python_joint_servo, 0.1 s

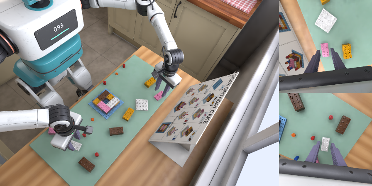R joints 114 53 -121 109 -80 75 35, 435 -266 58, 0 0 -100, 28 -96 0, 40. L joints 101 23 -112 62 -72 80 -68, 591 190 60, 0 0 -100, -97 22 0, 40. Torso joints 274. Base. Camera 723 -365 866, -22 50 -84, 82 56 12
right.servo_j([1.992, 0.931, -2.110, 1.909, -1.395, 1.309, 0.608])
right.gripper.move(0.040)
left.servo_j([1.761, 0.403, -1.953, 1.078, -1.263, 1.392, -1.183])
left.gripper.move(0.040)
torso.move(0.274)
base.move(0.000, 0.000, 0.000)

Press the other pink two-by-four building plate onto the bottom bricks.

left.servo_j([1.758, 0.403, -1.954, 1.065, -1.269, 1.389, -1.196])
